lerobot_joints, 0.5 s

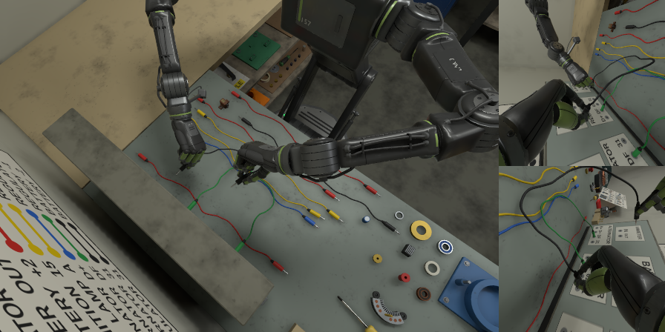R joints 94 36 -107 89 85 -23 -44, 616 -82 116, 63 -3 -78, 4 100 0, 0, tips 15 36 125, 16 58 126, 7 45 63, -10 43 56, -22 42 51. L joints 112 45 -111 91 134 -39 -90, 572 113 245, 60 -16 -78, 26 97 0, 0, tips 15 -36 124, 16 -58 127, 7 -45 63, -10 -43 57, -22 -42 51. Torso joints 457. Base. Camera 732 302 922, -26 -27 -93, -64 77 -5
{"right_j1.pos": 93.5, "right_j2.pos": 36.2, "right_j3.pos": -107.5, "right_j4.pos": 88.8, "right_j5.pos": 85.4, "right_j6.pos": -23.4, "right_j7.pos": -44.0, "right_grip.pos": 0, "right_thumb_x.pos": 15.1, "right_thumb_y.pos": 36.1, "right_thumb_z.pos": 124.5, "right_index_x.pos": 16.4, "right_index_y.pos": 57.7, "right_index_z.pos": 126.2, "right_middle_x.pos": 6.9, "right_middle_y.pos": 45.4, "right_middle_z.pos": 63.2, "right_ring_x.pos": -10.0, "right_ring_y.pos": 42.9, "right_ring_z.pos": 55.9, "right_little_x.pos": -22.0, "right_little_y.pos": 41.6, "right_little_z.pos": 50.7, "left_j1.pos": 112.3, "left_j2.pos": 44.7, "left_j3.pos": -111.0, "left_j4.pos": 91.5, "left_j5.pos": 133.8, "left_j6.pos": -38.9, "left_j7.pos": -89.9, "left_grip.pos": 0, "left_thumb_x.pos": 15.0, "left_thumb_y.pos": -36.3, "left_thumb_z.pos": 124.4, "left_index_x.pos": 15.6, "left_index_y.pos": -57.9, "left_index_z.pos": 126.5, "left_middle_x.pos": 6.8, "left_middle_y.pos": -45.2, "left_middle_z.pos": 63.4, "left_ring_x.pos": -10.5, "left_ring_y.pos": -42.6, "left_ring_z.pos": 56.6, "left_little_x.pos": -22.1, "left_little_y.pos": -41.5, "left_little_z.pos": 51.4, "t1.pos": 456.6, "forward.pos": 0.0, "left.pos": 0.0, "turn_left.pos": 0.0}

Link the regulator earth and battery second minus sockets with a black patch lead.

{"right_j1.pos": 84.9, "right_j2.pos": 30.3, "right_j3.pos": -100.6, "right_j4.pos": 73.3, "right_j5.pos": 100.5, "right_j6.pos": -24.6, "right_j7.pos": -67.3, "right_grip.pos": 0, "right_thumb_x.pos": 16.1, "right_thumb_y.pos": 48.1, "right_thumb_z.pos": 120.5, "right_index_x.pos": 17.4, "right_index_y.pos": 45.7, "right_index_z.pos": 122.2, "right_middle_x.pos": 6.9, "right_middle_y.pos": 45.4, "right_middle_z.pos": 63.1, "right_ring_x.pos": -10.1, "right_ring_y.pos": 43.1, "right_ring_z.pos": 55.8, "right_little_x.pos": -21.3, "right_little_y.pos": 41.7, "right_little_z.pos": 51.5, "left_j1.pos": 104.8, "left_j2.pos": 39.2, "left_j3.pos": -106.8, "left_j4.pos": 80.4, "left_j5.pos": 134.8, "left_j6.pos": -40.6, "left_j7.pos": -95.8, "left_grip.pos": 0, "left_thumb_x.pos": 15.9, "left_thumb_y.pos": -43.2, "left_thumb_z.pos": 122.5, "left_index_x.pos": 17.0, "left_index_y.pos": -49.8, "left_index_z.pos": 124.3, "left_middle_x.pos": 6.8, "left_middle_y.pos": -45.2, "left_middle_z.pos": 63.2, "left_ring_x.pos": -9.5, "left_ring_y.pos": -42.8, "left_ring_z.pos": 56.2, "left_little_x.pos": -21.3, "left_little_y.pos": -41.5, "left_little_z.pos": 51.8, "t1.pos": 456.7, "forward.pos": -0.1, "left.pos": -0.1, "turn_left.pos": 0.0}
